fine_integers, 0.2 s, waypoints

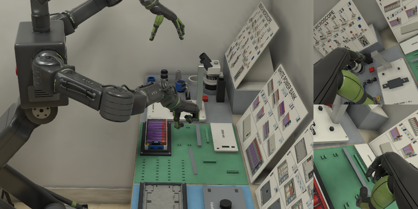R 524 -174 849, 13 5 -99, 90 40 14, 13, tips 17 26 106, 18 64 108, 7 43 74, -10 40 66, -21 39 59. L 490 67 1117, 0 0 -100, -100 0 0, 96, tips 15 12 123, 21 -106 124, 4 -106 125, -13 -107 122, -28 -104 102. Base. Camera 112 -1842 1743, 16 89 -43, 98 -17 1
52394,-17425,84933,16616,25633,1776,1317,1721,2575,10634,1758,6439,10751,654,4346,7363,-974,4016,6584,-2145,3930,5921,49010,6742,111652,-22230,22196,43,9600,1506,1197,12309,2108,-10566,12423,399,-10620,12530,-1253,-10689,12155,-2814,-10438,10221,0,0,0

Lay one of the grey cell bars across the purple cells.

54063,-16489,84825,18862,23999,1379,932,1720,2977,10632,1739,6447,10764,653,4351,7469,-979,4103,6519,-2093,3951,5818,49006,6727,111665,-22232,22197,16,9600,1506,1197,12309,2108,-10566,12423,399,-10620,12530,-1253,-10689,12155,-2814,-10438,10221,-5,-22,-3
